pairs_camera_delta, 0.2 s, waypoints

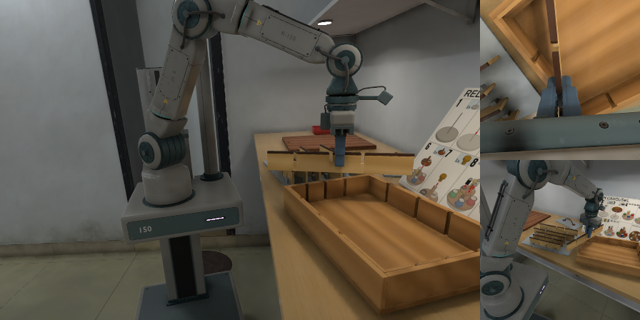R 237 1 647, 6 96 28, -28 29 -92, 5. Base. Camera 313, -6 -96 -27

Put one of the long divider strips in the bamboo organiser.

position x=-5 y=+6 z=-21 rotation rx=+1.0 ry=+9.0 rz=+2.8 grip=-5 | base forward=+0 left=+0 turn_left=+0.0
